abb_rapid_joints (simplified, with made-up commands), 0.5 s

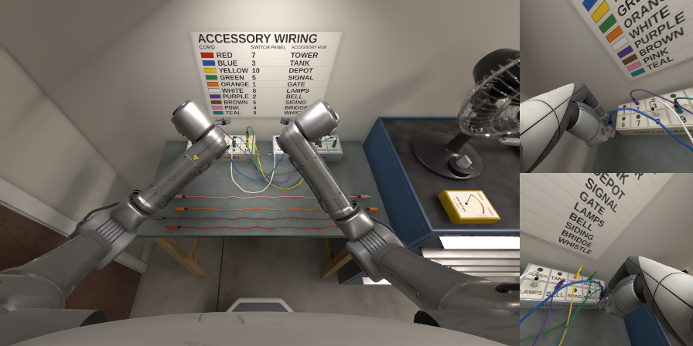R joints 27 9 -26 103 -21 -101 53, 648 -196 169, 10 -13 -99, 86 -48 15, 0, tips 17 39 135, 17 62 136, 7 49 68, -12 47 60. L joints 30 24 -36 107 -7 -103 66, 647 220 168, 10 12 -99, -86 -48 -15, 0, tips 17 -39 134, 17 -61 136, 7 -49 68, -11 -47 61. Torso joints 854. Base. Head 0 54. Camera 128 1 703, 58 0 -81, 0 -100 0
T_ROB_R: MoveAbsJ [26.8,9.2,-26.4,103.4,-21.0,-100.6,53.0], v10, fine, tool0;
T_ROB_R: g_MoveTo 0.0;
T_ROB_R: Set_thumb [16.6,39.4,134.8];
T_ROB_R: Set_index [17.1,61.7,135.7];
T_ROB_R: Set_middle [7.2,49.0,68.1];
T_ROB_R: Set_ring [-11.5,46.8,60.2];
T_ROB_L: MoveAbsJ [30.0,23.6,-36.4,107.5,-7.0,-103.3,66.5], v10, fine, tool0;
T_ROB_L: g_MoveTo 0.1;
T_ROB_L: Set_thumb [16.6,-39.0,134.3];
T_ROB_L: Set_index [17.1,-61.2,136.2];
T_ROB_L: Set_middle [7.3,-49.2,67.7];
T_ROB_L: Set_ring [-10.7,-46.6,60.5];
Set_torso [854.3];
Set_base [0.0,0.0,0.0];
Set_head [0.1,54.3];

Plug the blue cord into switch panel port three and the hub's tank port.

T_ROB_R: MoveAbsJ [34.6,12.1,-28.0,92.3,-9.2,-89.4,77.5], v200, fine, tool0;
T_ROB_R: Set_thumb [18.7,58.4,127.8];
T_ROB_R: Set_index [20.2,44.4,129.1];
T_ROB_R: Set_middle [7.1,49.0,67.7];
T_ROB_R: Set_ring [-11.0,46.2,60.3];
T_ROB_L: MoveAbsJ [34.3,16.6,-29.3,94.4,-5.4,-89.4,79.3], v200, fine, tool0;
T_ROB_L: g_MoveTo 0.3;
T_ROB_L: Set_thumb [21.7,-57.1,128.3];
T_ROB_L: Set_index [20.4,-42.6,129.2];
T_ROB_L: Set_middle [7.2,-49.2,67.6];
T_ROB_L: Set_ring [-10.7,-46.6,60.4];
Set_base [0.1,0.0,0.0];
Set_head [0.2,54.3];
